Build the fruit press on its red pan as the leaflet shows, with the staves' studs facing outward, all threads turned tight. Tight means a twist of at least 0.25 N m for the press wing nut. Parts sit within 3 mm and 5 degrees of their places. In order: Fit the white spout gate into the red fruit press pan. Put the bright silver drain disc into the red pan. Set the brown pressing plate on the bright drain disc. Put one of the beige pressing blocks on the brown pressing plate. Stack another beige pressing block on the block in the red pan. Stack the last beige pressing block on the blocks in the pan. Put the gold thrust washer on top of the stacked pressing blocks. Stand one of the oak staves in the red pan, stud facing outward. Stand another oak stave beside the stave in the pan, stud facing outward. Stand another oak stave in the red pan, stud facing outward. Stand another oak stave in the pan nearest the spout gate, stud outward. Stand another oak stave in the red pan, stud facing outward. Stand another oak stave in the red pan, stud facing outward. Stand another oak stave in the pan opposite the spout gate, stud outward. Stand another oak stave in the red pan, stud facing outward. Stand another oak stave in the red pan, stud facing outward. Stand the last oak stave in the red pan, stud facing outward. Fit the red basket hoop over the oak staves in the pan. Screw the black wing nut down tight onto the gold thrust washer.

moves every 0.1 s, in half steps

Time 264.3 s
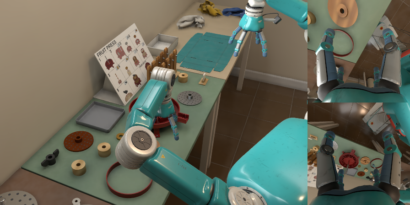C536 R586632522501600500428500431126t500427623i572500623m500572623r428500623e649615516 L508691477500600500572500570126t500573623i573500623m500427623r427500623e489651409

R501498498 L501498498
Li502500499r498500499
Li508500496r492500496
Li514500492r486500492
Li519500488r481500488
Li514500491r486500491
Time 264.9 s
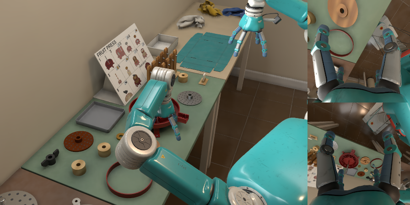C536 R586633522501600500428500431126t500427623i572500623m500572623r428500623e649615516 L508691477500600500572500570126t500573623i585500616m500427623r415500616e489651409

Li511500492r489500492
Li505500496r495500496
Li503500497r497500497
hold
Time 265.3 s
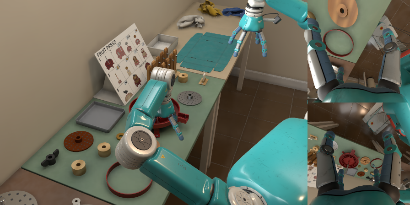C536 R586633522501600500428500431126t500427623i572500623m500572623r428500623e649615516 L508691477500600500572500570126t500573623i595500609m500427623r405500609e489651409

Ri502500499r498500499
Ri509500496r491500496
Ri512500494r488500494
Ri520500487r480500487 Li500500501r500500501
hold
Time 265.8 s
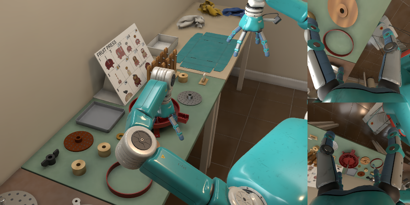C536 R586633522501600500428500431126t500427623i584500617m500572623r416500617e649615516 L508691477500600500572500570126t500573623i596500608m500427623r404500608e489651409

Li500500501r500500501
Ri506500496r494500496
hold
Lt500499500i502500498m500502500r498500498
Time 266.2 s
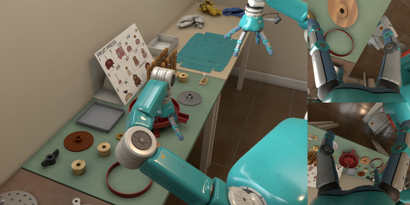C536 R586633522501600500428500431126t500427623i596500609m500572623r404500609e649615516 L508691477500600500572500570126t500573623i595500610m500427623r405500610e489651409

Lt500495501i495500504m500505501r505500504
Lt500478505i486500510m500505500r514500510
Lt500464506i489500508m500506501r511500508
Lt500462502m500506500r521500511
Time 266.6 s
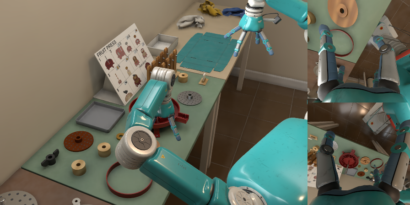C536 R586633522501600500428500431126t500427623i596500608m500572623r404500608e649615516 L508691477500600500572500570098t500545629i581500620m500434624r419500620e489651409

Lt500460494m500507500r521500510
Lt500461485m500507500r522500508
Lt500464479m500507499r523500506
Lt500470474m500507499r523500504
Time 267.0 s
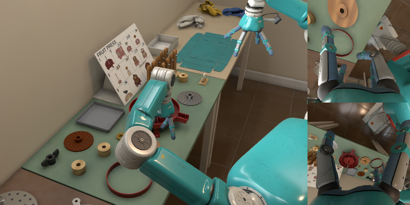C536 R586633522501600500428500431126t500427623i596500609m500572623r404500609e649615516 L508691477500600500572500570040t500497612i580500621m500443624r446500631e489651409

Lt500477472r523500502
Lt500484478r523500500
Lr523500498
Lr523500496
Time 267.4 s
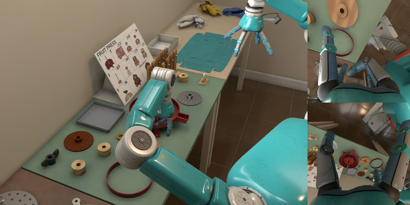C536 R586633522501600500428500431126t500427623i596500609m500572623r404500609e649615516 L508691477500600500572500570017t500477587i580500621m500447623r470500632e489651409

Lr522500494
Lt500500499r522500492
L503496499r521500490
L503494499r518500490
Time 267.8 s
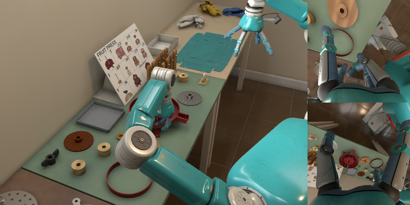C536 R586633522501600500428500431126t500427623i596500609m500572623r404500609e649615516 L508691477500600500572500570016t500476585i580500621m500447623r497500623e489651409

Lr513500491
Lr508500493
Lr505500494
Lr504500494
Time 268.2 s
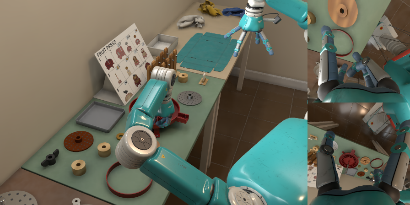C536 R586633522501600500428500431126t500427623i596500609m500572623r404500609e649615516 L508691477500600500572500570016t500476585i580500621m500447623r510500614e489651409

L501494494r504500494
L499488477500496500500r503500494
L494478456500486500500r503500494
L486462424500462500500r503500493
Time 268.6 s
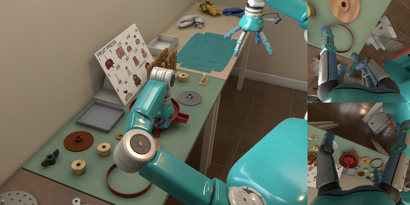C536 R586633522501600500428500431126t500427623i596500609m500572623r404500609e649615516 L507689472500600500568500573016t500476585i580500621m500447623r514500607e488650404

L485450398500440500500r503500493
L482446386500432500500r503500493
L482446386500432500500r503500492
L483448393500436500500r503500492
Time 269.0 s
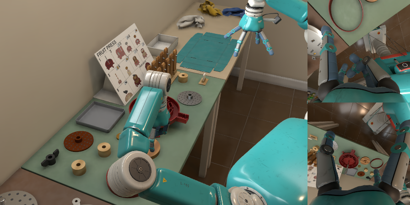C536 R586632522501600500428500431126t500427623i596500609m500572623r404500609e649615516 L502677446500600501521499598016t500476584i580500621m500447623r516500599e488646382

L486454408498446499500r503500492e517494418
L490468435498468499500r503500492
L496480461500488500500r503500491
L498490483r503500491
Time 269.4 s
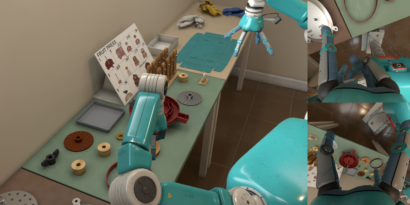C536 R586632522501600500428500431126t500427623i596500609m500572623r404500609e649615516 L500671434500600501500499600016t500475582i580500621m500447623r515500596e490646368

Lr503500491
Lr503500491
Lr503500491
R503494499 L501496498r503500491
R504484497e503488499 L503484499r503500490e487506511
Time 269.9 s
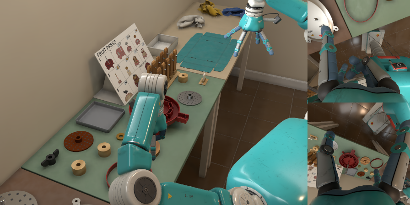C536 R586632522501600500428500431126t500427623i596500609m500572623r404500609e649615516 L500671433500600501500499600015t500475581i580500621m500447623r515500593e490646368

R505466496e505470496 L504466497r503500490e477504522
R502454496502500501500e503458495 L501456498e482490520
R501452498e498458495 L501452498r503500490e494472511
R500456500e497460496 L502456501e500464504
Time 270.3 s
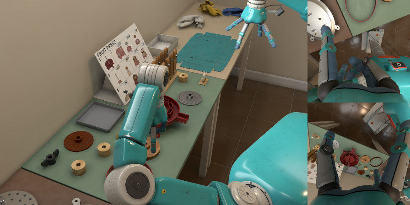C536 R587623521500600501428501431126t500427623i596500609m500572623r404500609e649607515 L500662433500600501500499600015t500475581i580500621m500447623r515500592e487644371

R499468502e500466500 L500470500r503500490e503466499
R499486502498500499500e502482501 L500486500
R500498500
L500498500r503500490
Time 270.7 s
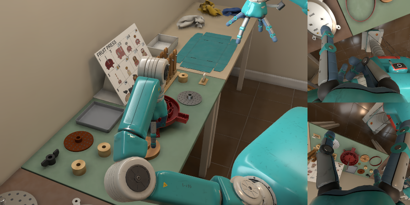C536 R587620522501600500428500431126t500427623i596500609m500572623r404500609e649603515 L500658433500600501500499600015t500475579i580500620m500447623r515500591e487639371

hold
hold
hold
B500500494
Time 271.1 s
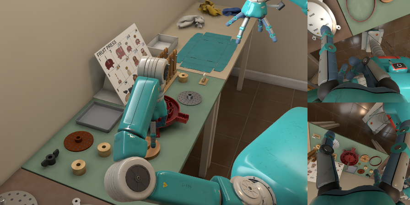C536 R586620522501600500428500431126t500427623i596500609m500572623r404500609e649603515 L500658433500600501500499600015t500475580i580500620m500447623r515500591e487639371

Lr502500490 B500500483
B500500469
R505496498 B500499456
L502498501 B500498446
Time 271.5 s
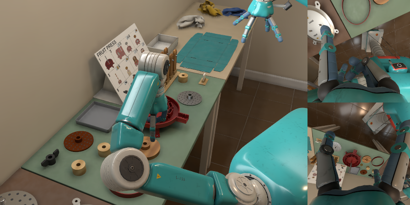C536 R594620523500600500423500437126t500427623i596500609m500572623r404500609e656603511 L501658442500600501508499600015t500475579i581500620m500447623r515500591e483639381

B500496437
L501498503 B500495431
B500493428
R502498501 Li502500499r502500490 B500490427
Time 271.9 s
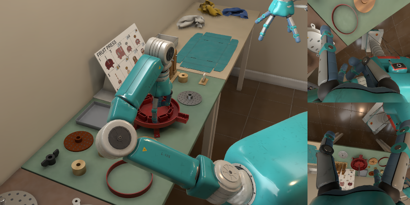C536 R610620524501600500413500451126t500427623i596500609m500572623r404500609e671603501 L504658461500600501525499597015t500475580i581500620m500447623r515500590e476639407

B500488427
L500498500i501500499 B501486430
B502484436
Li498500501 B501482446
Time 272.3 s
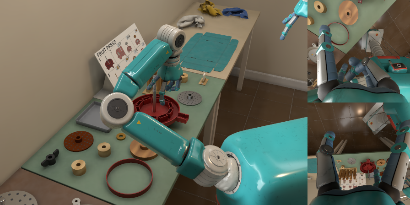C536 R631620522500600500404500472126t500427623i596500609m500572623r404500609e685603486 L514658484500600501546499589015t500475579i581500620m500447623r515500590e474639438

Li495500502 B501479459
L498496495500500500500i494500502 B501478468
Li495500502r503500490 B500476482
Li494500502 B499475494
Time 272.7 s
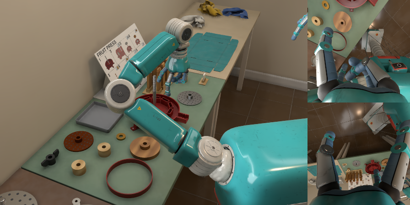C536 R642620521500600499401500484126t500427623i596500609m500572623r404500609e690603479 L521659497500600500557500582015t500475578i575500622m500447623r515500590e475639452

Li493500502 B502475500
R498496495 B507475510
L501500503i494500501 B513475533
Li494500500 B519476554
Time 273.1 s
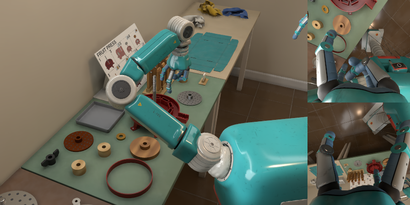C536 R643620523500600500401500485126t500427623i596500609m500572623r404500609e690603482 L521658501500600501558500582015t500475579i568500624m500447623r515500590e475639458

L496498495500498500500i494500500 B524477571
R498496499 Li494500500 B528480581
R498498504 Li493500500 B533483590
L496500503i493500500 B538485598
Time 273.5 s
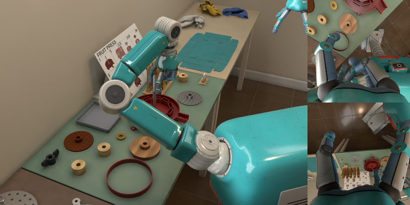C536 R626620539500600500404500471126t500427623i596500609m500572623r404500609e679603505 L509658499500600501545500589015t500475578i560500624m500447623r515500590e470639450

Li493500499 B541488603
L499498497i495500499 B543492605
R498498499 B545495606
B546499607
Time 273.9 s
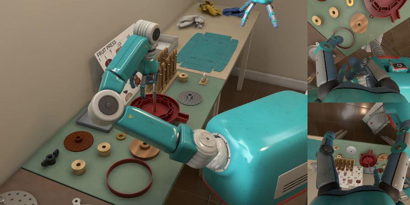C536 R598620558500600500413500450126t500427623i596500609m500572623r404500609e656603537 L493658493500600501524500597015t500475580i553500623m500447623r515500590e465639436

B546502606
L498498499 B545505596
B543507580
B540509564
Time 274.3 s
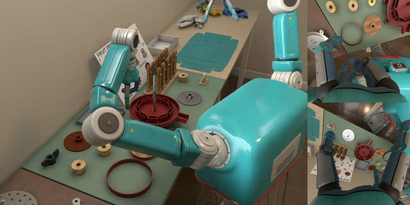C536 R559620569501600500431500428126t500427623i596500609m500572623r404500609e622603565 L477658477500600500495500600015t500474579i553500623m500447623r515500590e467639415

B535511548
L500498500 B530513529
R504496500 B524515514
R506498501 L503496504 B517516505
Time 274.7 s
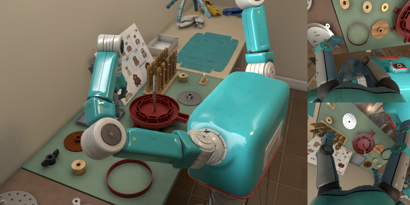C536 R535620572501600500443501418126t500427623i596500609m500572623r404500609e596603579 L468659468500600500479499598015t500475580i553500623m500447623r515500590e468639404

B509517495
hold
hold
L503496499500502500500
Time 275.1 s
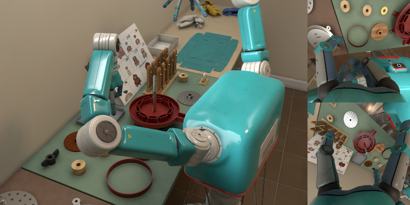C536 R532620575500600500443500418126t500427623i596500609m500572623r404500609e595603581 L465658471500600500479500598015t500474579i553500623m500447623r515500590e465639407

L499498497
L501498498500500500500
R502496501
hold
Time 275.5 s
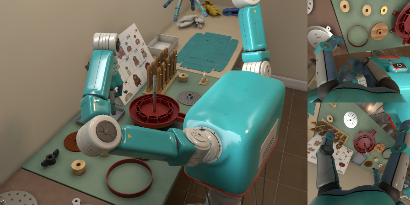C536 R532620575501600500443500418126t500427623i596500609m500572623r404500609e595603581 L465658471500600500480500598015t500475579i553500623m500447623r515500590e465639407

hold
hold
R504500502t500501500m500499500 B500500500
R509512509500498500500t500509500m500491500
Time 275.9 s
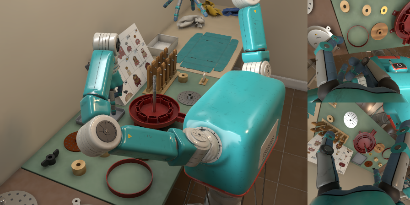C536 R532620575500600500443500418126t500428623i596500609m500572623r404500609e595603581 L465658471500600500480500598015t500474579i553500623m500447623r515500590e465639408

R513530523500496500500t500512500m500488500e519518540
R529552539500484500500t500511500m500489500
R537574554501470503500t500508499m500490499
R538588564501458503500t500506500m500489500 L501498498
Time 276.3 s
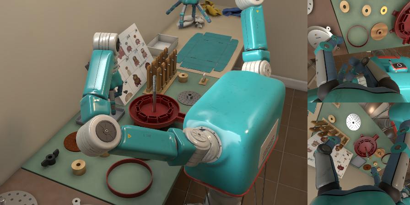C536 R536629581501600500451501413106t500440623i596500609m500560624r404500609e603609593 L465658471500600500480500598015t500474578i553500623m500447623r515500590e465639408

R540592565500448500500t500505500m500489500e556552565
R540590565501442498500t500506500m500488500e554554556
R540590565502442501500t500507500m500489500e554560552
R540592565502444501500t500508500m500489500e555562546
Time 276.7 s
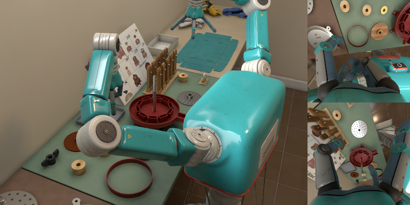C536 R546653598500600500494500400083t500449623i596500609m500545623r404500609e615621606 L465658471500600500480500598015t500474579i553500623m500447623r515500590e465639407

R543594564501444498500t500508500m500488500e551562539 Lr502500490
R541592563501442498500t500508500m500488500e551562532
R541592563502442501500t500507500m500487500e550560525
R543594564502444501500t500511500m500487500e550556518 L502498501
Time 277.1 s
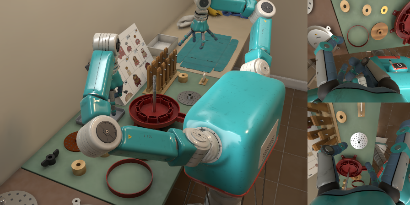C536 R555674612500600500537500407060t500458623i596500609m500531624r404500609e627635613 L465658470500600500480500598014t500474578i553500623m500447623r515500590e465640407

R541594563501442498500t500512500m500488500
R539596562501442498500t500512500m500494500
R537596561500442500500t500513500m500496500
R538596559502444501500t500505499m500493498 Lr502500490
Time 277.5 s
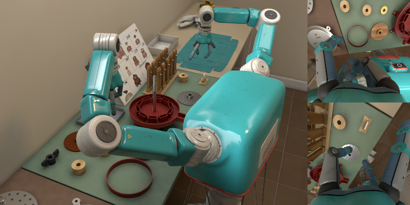C536 R562693624501600500569499428037t500471623i596500609m500522624r404500609e636646615 L465658471500600500480500598015t500474579i553500623m500447623r515500589e465639407

R536596556502446501500t500513494i497500503m500478489r503500503
R531592548500458500500t500504499i500500499m500498499r500500499
R524582540500474500500t500510497i498500502m500490495r502500502
R516560525502488501500t500497503i501500499m500511505r499500499 L500496500
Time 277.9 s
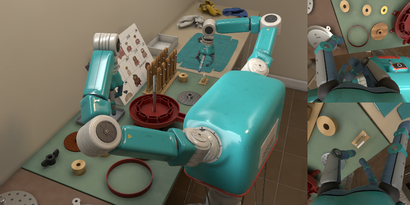C536 R570717637500600499590500457015t500483621i594500610m500511619r406500610e639651615 L465658471500600500480500598014t500474578i553500623m500447623r515500589e465639407

R508536511502496501500t500498503
R504514502
R500502500t500499501
hold
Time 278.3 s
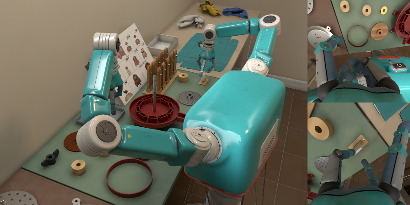C536 R571722638499600500591500459025t500480624i595500610m500519623r405500610e639652616 L465658471500600500480500598014t500474578i553500623m500447623r515500589e465639407

hold
hold
hold
R503496499
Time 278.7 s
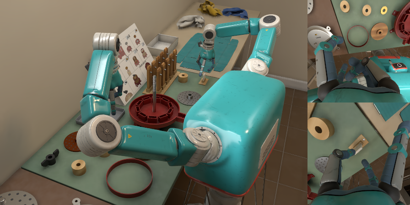C536 R571722638500600500591500459026t500480623i595500610m500519623r405500610e639652616 L465658471500600500480500598014t500474578i553500623m500447623r515500589e465639407

R503494499
hold
hold
hold
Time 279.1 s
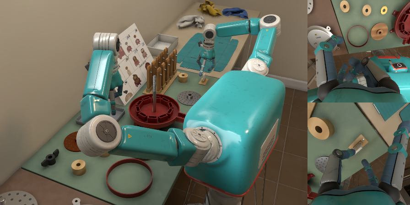C536 R571722638499600500591500459026t500480623i595500610m500519623r405500610e639652615 L465658471500600500480500598014t500474578i553500623m500447623r515500589e465639407

R501504498t500505500m500495500
R500514500501498498500t500506500
R497532501t500506500m500494500
R496544500500498500500t500506500m500494500
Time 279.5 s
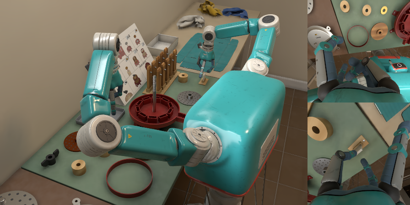C536 R571726638500600500591500460016t500486624i595500610m500515623r405500610e637652616 L465658471500600500480500598014t500474579i553500623m500447623r515500589e465639407

R498538499t500506500m500494500
R500522500t500506500m500494500
Rt500506499m500494499
Rt500506499m500494499
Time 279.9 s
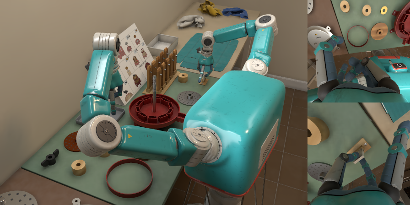C536 R570732638500600500592500460004t500492624i595500610m500509624r405500610e635652617 L465658471500600500480500598014t500474578i553500623m500447623r515500589e465639407

Rt500507496i501500499m500489494r499500499
R501498498t500519486i499500501m500471477r501500501
Rt500529473i497500503m500460456r503500503
R500494500t500531470i494500504m500459452r506500504
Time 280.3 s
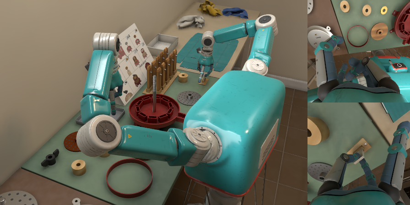C536 R570732638500600500592500460000t500495622i594500611m500507623r406500611e636652617 L465658471500600500480500598014t500474579i553500623m500447623r515500589e465639407

R500478500i493500505r507500505
R501460498t500529472i495500504r505500504
R499450490i494500504m500459452r506500504
R493448476t500529473
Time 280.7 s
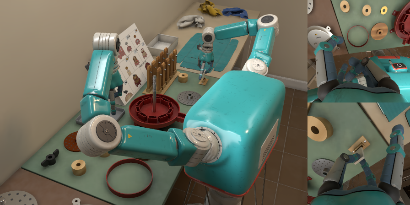C536 R570725638500600500592500460000t500496622i587500616m500508623r413500616e637652616 L465658471500600500480500598014t500474578i553500623m500447623r515500589e465639407

R480458441
R468470408i496500502r504500502
R460478389i496500502r504500502
R458480384e458474507
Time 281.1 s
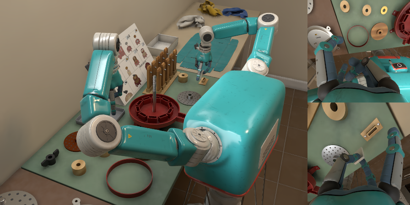C536 R563718620500600500592500460000t500495622i581500619m500508623r419500619e635650617 L465658471500600500480500598014t500474578i553500623m500447623r515500589e465639407

R459482382i496500502r504500502e447464505
R458482380499500502500
R458484380
R458486380497500501500i497500501m500459451r503500501
